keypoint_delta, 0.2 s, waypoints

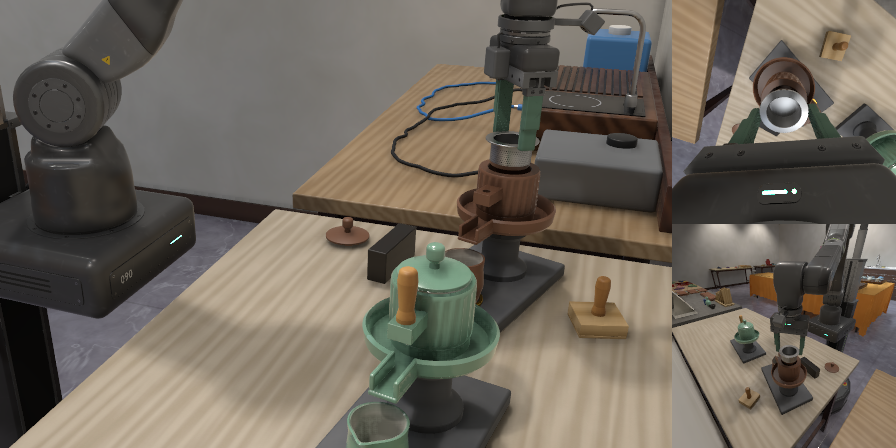R 241 283 949, 0 100 0, 21 0 -98, 69. Base. Camera 1310, 0 40 91, 100 -1 0

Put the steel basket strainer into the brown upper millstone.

R500517499503500491498500510 B500500500
